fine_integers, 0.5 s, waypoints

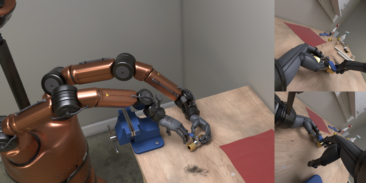R 616 176 39, 19 6 -98, 98 -9 19, 71, tips 13 -2 104, 17 83 105, 3 80 105, -10 81 102. L 695 199 34, 15 -98 -17, -98 -16 9, 19, tips 14 -22 104, 18 -49 103, 3 -58 105, -11 -62 102. Camera 1067 -769 1181, -42 64 -65, 88 47 -10
61581,17591,3911,22358,20593,2787,7125,1264,-231,10409,1700,8265,10471,319,8044,10512,-1041,8107,10196,69503,19928,3377,14875,-11708,11662,1904,1434,-2177,10380,1759,-4922,10252,342,-5760,10484,-1104,-6174,10217

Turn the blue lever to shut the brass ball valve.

61435,17247,3855,22325,20644,2762,6949,1255,-242,10406,1799,7883,10566,314,8036,10592,-1036,8126,10194,69462,20025,3422,14782,-11782,11575,2512,1441,-1871,10381,1758,-5321,10355,335,-5930,10427,-1084,-6366,10215
